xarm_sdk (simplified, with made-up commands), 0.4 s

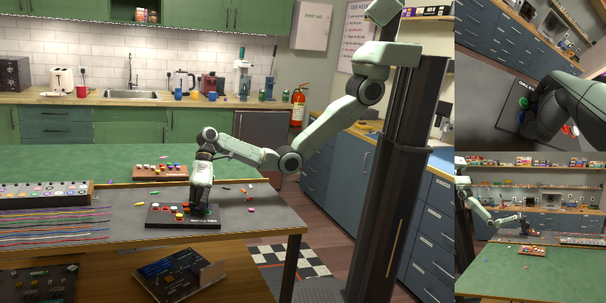R 668 249 36, 1 6 -100, 7 100 6, 15, tips 21 33 126, 23 82 131, 8 53 89, -13 49 79. Base. Camera 613 1391 630, -1 -95 -31, -100 -1 7
arm.set_servo_cartesian([668.4, 248.8, 35.6, 176.3, 0.5, 176.1])
arm.set_gripper_position(113)
arm.move_thumb(21.2, 32.8, 126.1)
arm.move_index(22.8, 81.8, 130.5)
arm.move_middle(8.2, 52.7, 89.2)
arm.move_ring(-13.5, 48.7, 79.4)
base.move(0.0, 0.0, 0.0)

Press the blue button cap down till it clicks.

arm.set_servo_cartesian([666.8, 249.6, 11.3, 176.3, 0.1, 176.1])
arm.set_gripper_position(128)
arm.move_thumb(23.3, 30.1, 129.7)
arm.move_index(22.7, 81.8, 130.5)
arm.move_middle(8.2, 52.9, 88.9)
arm.move_ring(-13.5, 48.9, 78.9)
